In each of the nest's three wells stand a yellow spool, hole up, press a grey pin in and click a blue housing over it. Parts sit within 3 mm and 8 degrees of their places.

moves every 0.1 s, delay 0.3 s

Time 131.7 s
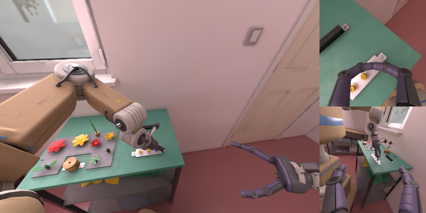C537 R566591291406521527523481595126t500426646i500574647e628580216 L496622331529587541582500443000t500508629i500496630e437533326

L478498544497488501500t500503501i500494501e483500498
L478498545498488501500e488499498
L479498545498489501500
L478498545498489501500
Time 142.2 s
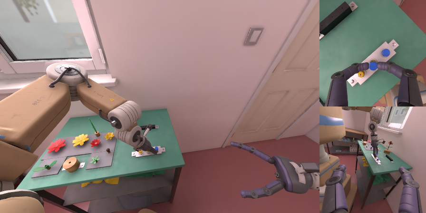C537 R566591291406521527523481595126t500426646i500574647e628580216 L486626328519593532586500449014t500517630i500486630e432534326

hold
hold
hold
L499500499
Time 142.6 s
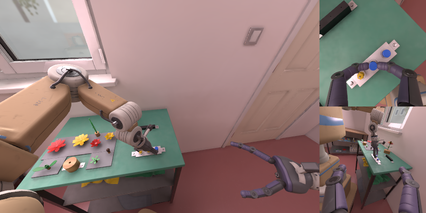C537 R566591291406521527523481595126t500426646i500574647e628580216 L486627328519593532586500449014t500517630i500486630e432535326

hold
L500500499
hold
L500500500
hold
L498500500
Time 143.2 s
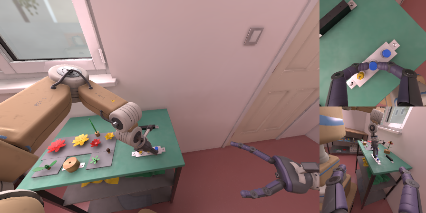C537 R566591291406521527523481595126t500426646i500574647e628580216 L487628328519593532586500449014t500517630i500486630e432535326

hold
L498500498
hold
L499499498
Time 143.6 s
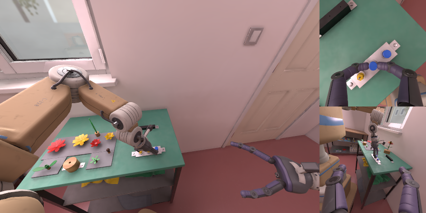C537 R566591291406521527523481595126t500426646i500574647e628580216 L486628328519593532586500449014t500516630i500486630e432536327

hold
L500499499
L501500499
hold
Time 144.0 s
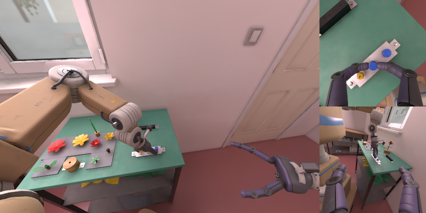C537 R566591291406521527523481595126t500426646i500574647e628580216 L486628328519593532586500449014t500516630i500486630e432536327

L499499500
L498499500
hold
hold
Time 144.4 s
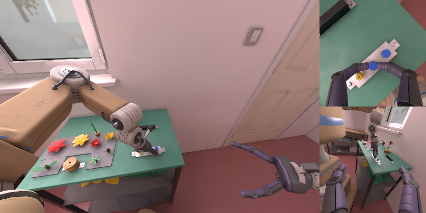C537 R566591291406521527523481595126t500426646i500574647e628580216 L487628328519593532586500449014t500516630i500486630e432536327

hold
L499500499
L499501499
hold
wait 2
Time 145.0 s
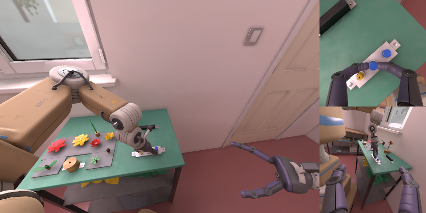C537 R566591291406521527523481595126t500426646i500574647e628580216 L486629328519593532586500449014t500516630i500486630e432536327

Lt500499500i500502500
Lt500499500i500501500
Lt500502500i500498500
Lt500504500i500497500
Li500497499
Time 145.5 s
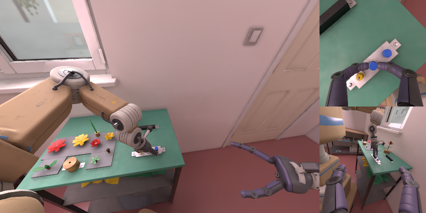C537 R566591291406521527523481595126t500426646i500574647e628580216 L486629328519593532586500449015t500517630i500485631e432537327

Lt500502500i500497500
hold
hold
hold
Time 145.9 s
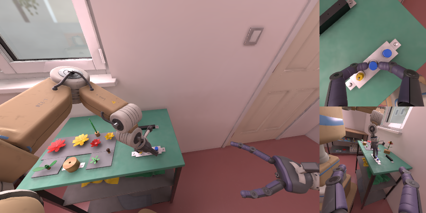C537 R566591291406521527523481595126t500426646i500574647e628580216 L486629328519593532586500449022t500520630i500482630e432537327

Lt500499500
L499497499
L499494499
L500491500
L500489501
L500491500
L500495499
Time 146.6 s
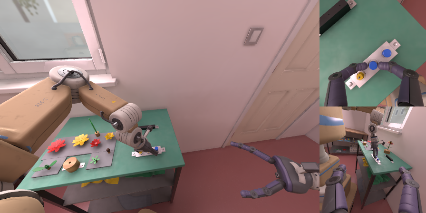C537 R566591291406521527523481595126t500426646i500574647e628580216 L486628328519593532586500449022t500520630i500481631e432536327

hold
hold
hold
Lt500495500i500505500
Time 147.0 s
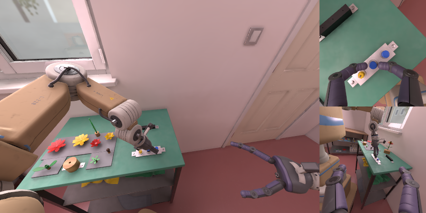C537 R566591291406521527523481595126t500426646i500574647e628580216 L487625328519593532586500449022t500519630i500481631e432534326

hold
Li500505500
L499500500t500497500i500505500
Lt500497500i500505500
L499499499t500497500i500505500
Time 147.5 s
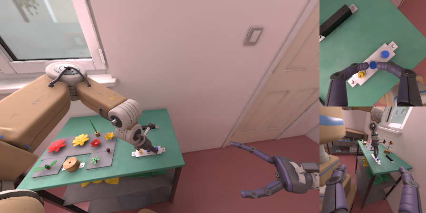C537 R566591291406521527523481595126t500426646i500574647e628580216 L487625328519593532586500449014t500515630i500485631e432534326

Lt500497500i500505500
Lt500496500i500505500
Lt500496500i500505500
Lt500496500
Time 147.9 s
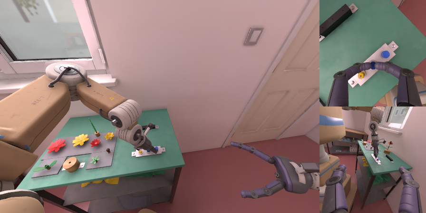C537 R566591291406521527523481595126t500426646i500574647e628580216 L487625328519593532586500449005t500512630i500490631e432534326

Lt500496500
Lt500499499i500503498
Lt500498498i500505497
L499500499
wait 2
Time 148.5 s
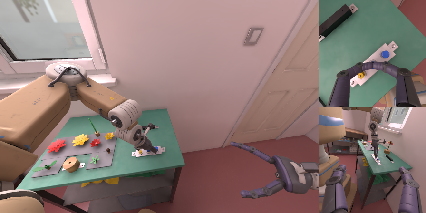C537 R566591291406521527523481595126t500426646i500574647e628580216 L487625328519593532586500449000t500508631i500494631e432534326

hold
L499501500
L499502500
L500502499t500499499
L500502499t500496498i500508496
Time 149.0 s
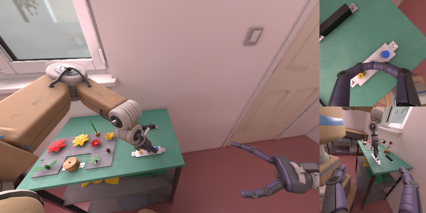C537 R566591291406521527523481595126t500426646i500574647e628580216 L487626328519593532586500449000t500508630i500495631e432534326

L499503499t500492495i500513492
L499504500t500491495i500515491
L499505500
hold
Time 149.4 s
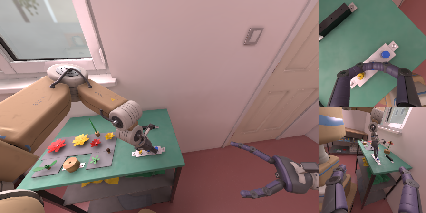C537 R566591291406521527523481595126t500426646i500574647e628580217 L487626329519593532586500449000t500507629i500496630e432535327

hold
hold
L499506500
L499508500
hold
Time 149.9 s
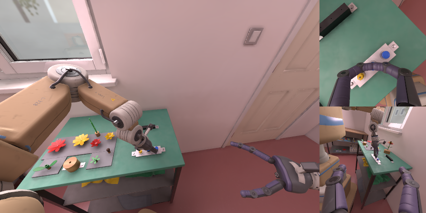C537 R566591291406521527523481595126t500426646i500574647e628580217 L487626329519593532586500449000t500507628i500496629e432535327

hold
hold
L497505499
L497498498
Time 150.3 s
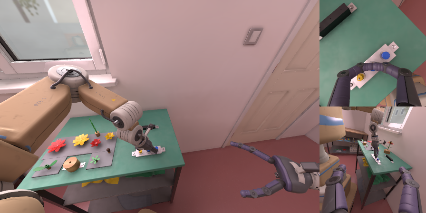C537 R566591291406521527523481595126t500426646i500574647e628580217 L487627329520593532586500449000t500507628i500496628e432536327

L497491497
L498490498
hold
hold
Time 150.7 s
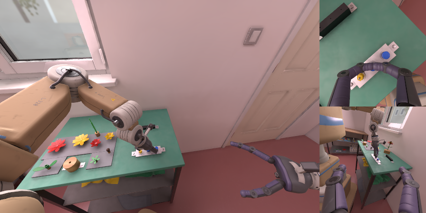C537 R566591291406521527523481595126t500426646i500574647e628580217 L487626329519593532586500449000t500507628i500496629e431535327

hold
L497492501
L492486503500499500500t500497497i500506495
L483484508500496500500t500508500i500492499
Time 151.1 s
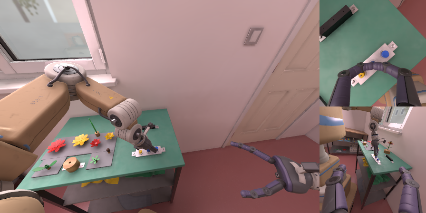C537 R566591291406521527523481595126t500426646i500574647e628580216 L487624328519593532586500449000t500507629i500497630e431533326

L474485515500492500500t500515502i500482501
L468488520500487500500t500515501i500481501
L466492522501483500500t500510501i500486502e475495494
L461494525501482500500e474497492
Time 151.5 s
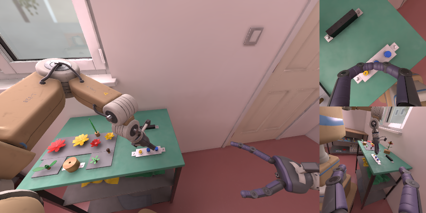C537 R566591291406521527523481595126t500426646i500574647e628580216 L483620330518593533587500451000t500509629i500496629e427530325

L458493528501482500500e467498489
L455492529500482500500t500499500i500501500
L455489528501483500500i500501500
L454487526501484501500
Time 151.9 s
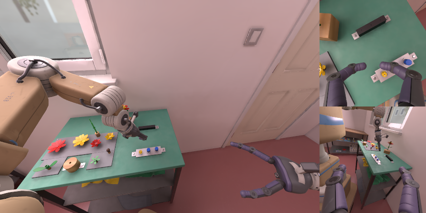C537 R566591291406521528523480595126t500426646i500574647e628580216 L468617340511592536596500472029t500523630i500478631e414528322

L454486524501486501500
L454483522501487501500
L453481521501488500500
L454480520501488500500
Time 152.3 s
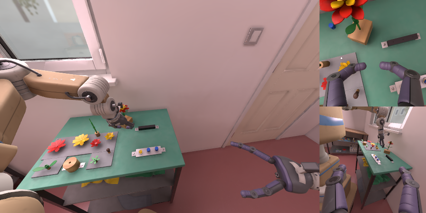C537 R566591291406522527523481595126t500426646i500574647e628580216 L449612353502592538600499497028t500523630i500478631e400528316

L454481520501488501500e488496489
L458488524501488501500
L462497529501490501500
L477515532501496501500
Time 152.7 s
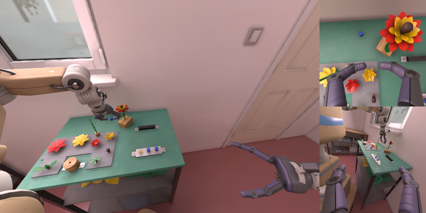C537 R566591291406522527523481595126t500426646i500574647e628580216 L429605362495592538599499515027t500522630i500479631e389529308

L493529533502502501500
L503534528502505501500
L506532522502505501500
L506527516
